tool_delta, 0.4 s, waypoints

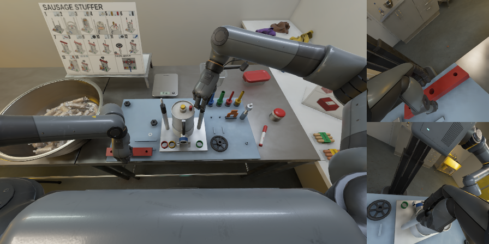R 85 427 345, 0 100 0, -60 0 -80, 16, tips 17 28 124, 25 61 125, 6 60 125, -14 43 56. L -265 593 211, -1 96 28, -1 -28 96, 50, tips 17 -13 124, 27 -80 125, 6 -80 124, -13 -40 66. Base. Head 0 58. Camera 655, 0 85 52, 100 0 0

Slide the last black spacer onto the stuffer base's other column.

R500500503500500500511t500494500i501508500m500509500r500499502 L500500500500500500501t500500500i500500500m500499500r500500500 B500500500
